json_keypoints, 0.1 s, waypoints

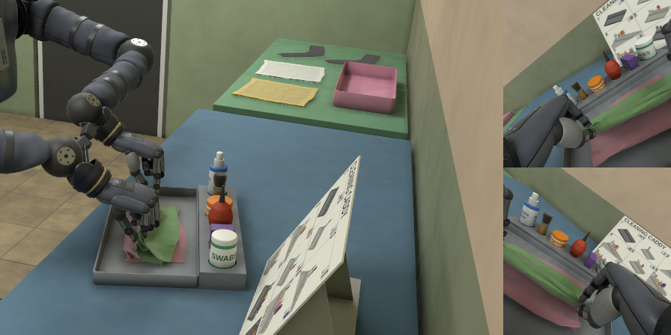R 593 -296 59, 22 15 -96, 93 25 25, 2, tips 16 26 124, 18 41 122, 6 45 63, -10 43 56, -22 42 51. L 540 -101 60, 26 -2 -96, -94 -25 -25, 0, tips 16 -39 125, 16 -55 126, 7 -45 63, -10 -43 56, -22 -42 51. Base. Camera 942 -1391 669, -13 92 -37, 98 18 9
{"right": {"points": [566.6, -313.6, 174.4, 582.8, -299.0, 55.8, 603.5, -293.4, 61.4], "thumb": [15.6, 25.5, 123.5], "index": [18.5, 40.6, 121.7], "middle": [6.1, 44.8, 63.0], "ring": [-9.8, 43.3, 55.7], "little": [-21.9, 41.7, 51.0]}, "left": {"points": [508.5, -98.0, 175.4, 530.5, -103.2, 57.2, 549.2, -98.2, 62.1], "thumb": [15.6, -38.7, 125.3], "index": [16.1, -54.6, 126.4], "middle": [6.7, -44.7, 63.0], "ring": [-10.1, -42.9, 56.1], "little": [-21.9, -41.6, 50.7]}, "base": [0.0, 0.0, 0.000]}

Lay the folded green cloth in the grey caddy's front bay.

{"right": {"points": [545.9, -319.9, 156.1, 571.4, -302.1, 39.8, 589.7, -297.2, 46.3], "thumb": [15.4, 31.2, 121.8], "index": [19.4, 36.4, 119.9], "middle": [6.1, 43.8, 64.3], "ring": [-9.8, 42.8, 55.8], "little": [-21.1, 40.9, 51.6]}, "left": {"points": [487.1, -103.5, 156.8, 517.4, -106.4, 40.3, 536.5, -101.2, 47.0], "thumb": [15.8, -53.1, 119.8], "index": [18.8, -38.7, 120.7], "middle": [6.7, -44.5, 63.6], "ring": [-10.6, -42.6, 55.9], "little": [-21.4, -41.2, 51.3]}}
